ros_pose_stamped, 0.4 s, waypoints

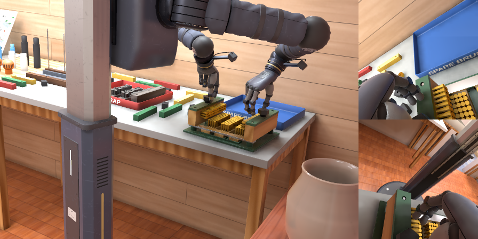R 425 -218 118, 0 1 -100, -98 20 0, 47, tips 6 16 123, 24 77 125, 7 77 125, -10 40 66, -21 39 60. L 410 -8 119, 0 -1 -100, -88 -48 1, 45, tips 26 -18 124, 24 -77 125, 6 -78 125, -10 -40 66, -21 -39 60. Base. Camera -776 -1063 561, 66 68 -32, 73 -68 6
right_pose: {position: {x: 0.4249, y: -0.2178, z: 0.1183}, orientation: {x: -0.632, y: 0.775, z: 0.002, w: 0.001}}
right_gripper: {position: 0.0465}
right_thumb: {thumb_x: 0.0060, thumb_y: 0.0157, thumb_z: 0.1233}
right_index: {index_x: 0.0242, index_y: 0.0771, index_z: 0.1250}
right_middle: {middle_x: 0.0066, middle_y: 0.0774, middle_z: 0.1251}
right_ring: {ring_x: -0.0096, ring_y: 0.0399, ring_z: 0.0658}
right_little: {little_x: -0.0213, little_y: 0.0393, little_z: 0.0599}
left_pose: {position: {x: 0.4102, y: -0.0078, z: 0.1188}, orientation: {x: 0.859, y: -0.512, z: 0.002, w: 0.004}}
left_gripper: {position: 0.0446}
left_thumb: {thumb_x: 0.0258, thumb_y: -0.0176, thumb_z: 0.1245}
left_index: {index_x: 0.0236, index_y: -0.0768, index_z: 0.1251}
left_middle: {middle_x: 0.0059, middle_y: -0.0775, middle_z: 0.1248}
left_ring: {ring_x: -0.0097, ring_y: -0.0401, ring_z: 0.0662}
left_little: {little_x: -0.0214, little_y: -0.0387, little_z: 0.0597}
base: {forward: 0.0000, left: 0.0000, turn_left: 0.000}

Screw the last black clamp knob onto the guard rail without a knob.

right_pose: {position: {x: 0.4253, y: -0.2430, z: 0.1180}, orientation: {x: -0.652, y: 0.758, z: -0.001, w: -0.001}}
right_gripper: {position: 0.0502}
right_thumb: {thumb_x: 0.0181, thumb_y: 0.0126, thumb_z: 0.1248}
right_index: {index_x: 0.0241, index_y: 0.0765, index_z: 0.1250}
right_middle: {middle_x: 0.0065, middle_y: 0.0769, middle_z: 0.1250}
right_ring: {ring_x: -0.0096, ring_y: 0.0408, ring_z: 0.0649}
right_little: {little_x: -0.0206, little_y: 0.0386, little_z: 0.0597}
left_pose: {position: {x: 0.3933, y: 0.0115, z: 0.1179}, orientation: {x: 0.874, y: -0.485, z: 0.000, w: 0.003}}
left_gripper: {position: 0.0510}
left_thumb: {thumb_x: 0.0124, thumb_y: -0.0120, thumb_z: 0.1237}
left_index: {index_x: 0.0235, index_y: -0.0768, index_z: 0.1251}
left_middle: {middle_x: 0.0059, middle_y: -0.0776, middle_z: 0.1248}
left_ring: {ring_x: -0.0097, ring_y: -0.0400, ring_z: 0.0661}
left_little: {little_x: -0.0212, little_y: -0.0386, little_z: 0.0597}
base: {forward: 0.0003, left: 0.0000, turn_left: 0.000}
